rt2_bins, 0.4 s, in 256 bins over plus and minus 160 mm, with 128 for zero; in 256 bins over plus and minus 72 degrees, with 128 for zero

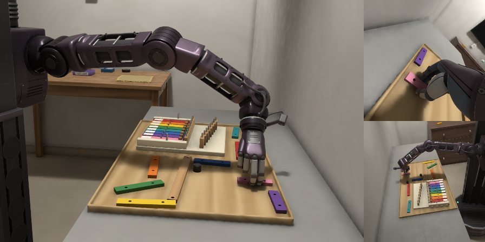R 32 -729 19, 0 0 -100, -98 -20 0, 19, tips 13 22 105, 20 54 105, 5 54 105, -8 34 55, -18 33 50. Base. Camera -843 -822 401, 91 30 -27, 32 -95 4

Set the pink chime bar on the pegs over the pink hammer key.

0 140 144 167 128 128 128 245 128 129 128 127 125 128 128 126 128 128 128 127 129 128 127 128 128 128
